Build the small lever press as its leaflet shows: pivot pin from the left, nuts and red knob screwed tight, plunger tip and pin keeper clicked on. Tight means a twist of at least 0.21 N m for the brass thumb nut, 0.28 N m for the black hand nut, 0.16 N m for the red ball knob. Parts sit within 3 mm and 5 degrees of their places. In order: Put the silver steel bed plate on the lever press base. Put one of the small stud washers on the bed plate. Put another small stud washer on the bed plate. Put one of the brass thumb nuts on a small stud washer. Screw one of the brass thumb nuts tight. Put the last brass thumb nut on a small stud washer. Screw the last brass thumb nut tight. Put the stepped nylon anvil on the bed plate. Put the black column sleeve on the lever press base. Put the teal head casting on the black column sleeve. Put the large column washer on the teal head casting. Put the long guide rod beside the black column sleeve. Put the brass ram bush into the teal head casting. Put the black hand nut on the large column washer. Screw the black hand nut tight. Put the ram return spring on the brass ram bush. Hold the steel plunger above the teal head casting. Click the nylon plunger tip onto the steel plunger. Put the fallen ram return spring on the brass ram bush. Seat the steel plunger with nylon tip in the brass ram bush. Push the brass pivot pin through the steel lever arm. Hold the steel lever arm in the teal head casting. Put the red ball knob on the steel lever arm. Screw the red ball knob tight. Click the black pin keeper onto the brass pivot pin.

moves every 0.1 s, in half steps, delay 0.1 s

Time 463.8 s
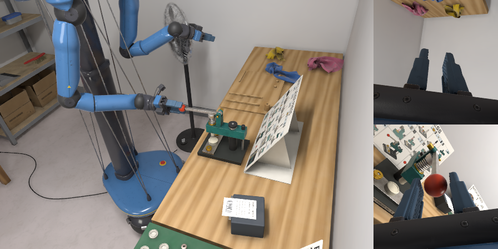C538 R478689513591497458480409463042e356661511 L520657630581543539457500590025e401662628

R500500500500500500468
hold
R500500500523500489500
R500500500563498471500
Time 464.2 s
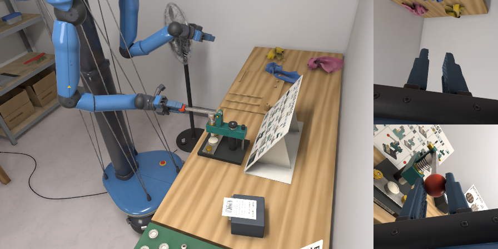C538 R478689513591497458480409463031e356661511 L520657630581543539457500590025e401662628

R502500501590496457500
R502500501598496454500
R501500503599496452500
R501500503599496452500
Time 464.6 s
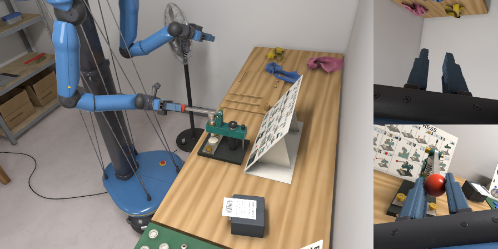C538 R479689513591497458462455419031e356661511 L520657630581543539457500590025e401662628

R502500501599496452500
R501500503599496452500
R501500503599496452500
R502498501599496452500
